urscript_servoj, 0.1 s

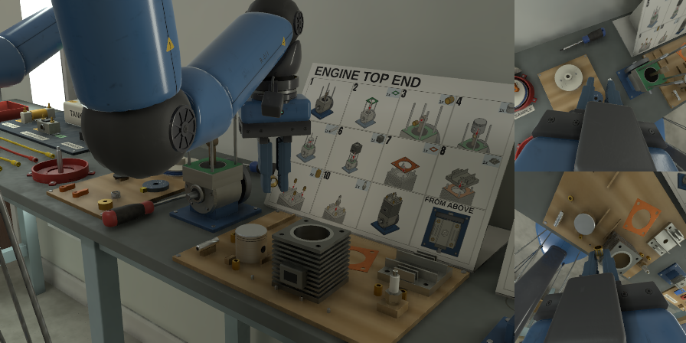R joints -16 4 105 -1 -109 -32, 441 -113 139, 1 -1 -100, 75 -67 1, 14. L joints 24 10 96 36 -84 -57, 578 295 190, 54 -40 -74, -60 -80 0, 24. Torso joints 798. Base. Camera -175 -603 415, 72 61 -31, 65 -76 0
servoj([-0.2835, 0.0678, 1.8330, -0.0124, -1.8972, -0.5627]) # right
rq_move(218) # right
servoj([0.4184, 0.1721, 1.6819, 0.6249, -1.4618, -1.0024]) # left
rq_move(191) # left
set_torso([0.798])
set_base([0.000, 0.000, 0.0000])

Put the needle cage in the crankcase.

servoj([-0.4216, 0.1432, 1.7439, -0.0034, -1.8906, -0.1872]) # right
rq_move(231) # right
servoj([0.4192, 0.1731, 1.6794, 0.6261, -1.4615, -1.0038]) # left
set_base([0.000, 0.000, -0.0001])
